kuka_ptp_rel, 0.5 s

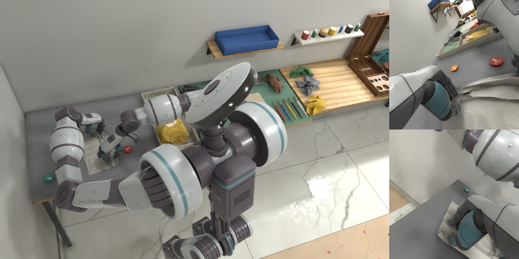R joints 75 21 -91 95 65 -44 -8, 559 179 28, 0 1 -100, 14 99 1, 21, tips 21 37 153, 30 79 155, 6 79 154. L joints 55 31 -40 73 79 -70 -61, 747 175 29, 0 -3 -100, -22 98 -3, 20, tips 22 -38 153, 30 -79 155, 6 -79 155. Torso joints 524. Base. Camera -381 511 1531, 45 -42 -78, -58 -81 10

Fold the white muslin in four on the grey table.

R: PTP_REL {A1 -0.12, A2 0.11, A3 -0.03, A4 -0.06, A5 0.01, A6 0.14, A7 -0.17}
R: GRIP(11.9)
R: SET_thumb({thumb_x 0.0, thumb_y 4.9, thumb_z -0.1})
R: SET_index({index_x 0.0, index_y -6.2, index_z 0.1})
R: SET_middle({middle_x 0.0, middle_y -4.1, middle_z 0.0})
L: PTP_REL {A1 0.03, A2 -0.22, A3 -0.08, A4 -0.24, A5 -0.12, A6 0.11, A7 -0.06}
L: GRIP(10.7)
L: SET_thumb({thumb_x -0.1, thumb_y -5.0, thumb_z 0.2})
L: SET_index({index_x 0.0, index_y 6.3, index_z 0.3})
L: SET_middle({middle_x 0.0, middle_y 6.1, middle_z -0.2})
